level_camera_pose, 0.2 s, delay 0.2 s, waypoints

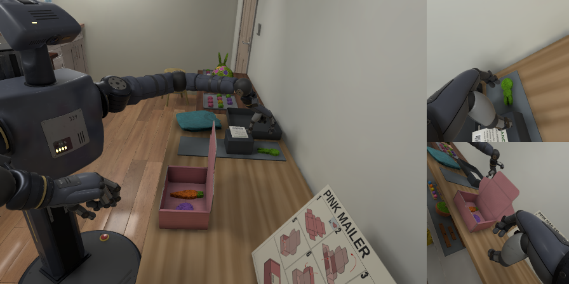R -219 444 442, 26 94 23, 71 -34 61, 34, tips 15 22 125, 24 71 126, 6 71 125, -10 40 66, -22 39 60. L 252 515 1029, 0 100 0, -98 0 -22, 78, tips 15 0 125, 24 -93 126, 7 -94 125, -10 -41 66, -21 -39 59. Base. Camera 1428, 4 50 87, 100 -8 0
R445611361526594523571466561034t500500500i500500500m500500500r500500500l500500500 L563629507500600500402500478078t500500500i500500500m500500500r500500500l500500500 B500500500

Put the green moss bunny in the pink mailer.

R445611360526594522570466562034i500501500m500501501 L568628508500600500407500463078 B500500499
